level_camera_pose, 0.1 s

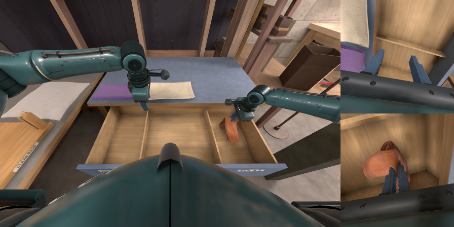R 349 498 383, 1 98 20, -1 -20 98, 7. L -101 339 351, -1 98 20, -1 20 -98, 56. Base. Head 0 50. Camera 1242, 0 77 64, 100 0 0
R587624346501598520499480598007 L475585338499598520499520402056 B500500500 E500500

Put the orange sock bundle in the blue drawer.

R587633338501599515499485599000
